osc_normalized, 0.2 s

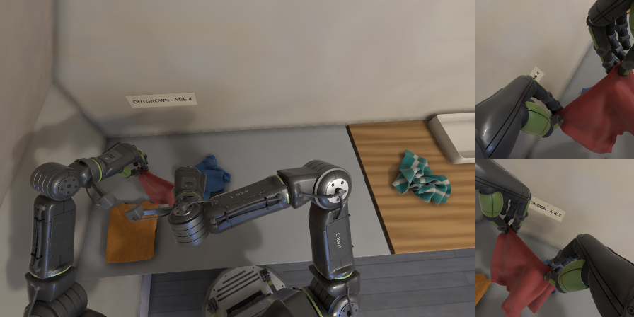R 459 27 322, 27 16 -95, 88 -44 17, 1, tips 19 36 125, 21 53 126, 4 50 126, -13 47 121, -28 49 109. L 563 109 323, 10 -15 -98, -52 84 -18, 0, tips 14 -35 124, 22 -49 125, 9 -51 127, -13 -47 122, -28 -48 110. Base. Camera 190 -12 920, 42 -21 -89, -44 -90 0

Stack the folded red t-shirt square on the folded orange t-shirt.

[0.000, 0.000, 0.000, 0.000, 0.000, 0.000, 1.00, 0.000, 0.000, 0.000, 0.000, 0.000, 0.000, 0.000, 0.000, 0.000, 0.000, 0.000, 0.000, 0.000, 0.000, 0.000, 0.000, 0.000, 0.000, 0.000, 0.000, 0.000, 1.00, 0.000, 0.000, 0.000, 0.000, 0.000, 0.000, 0.000, 0.000, 0.000, 0.000, 0.000, 0.000, 0.000, 0.000, 0.000, -0.006, 0.023, 0.044]
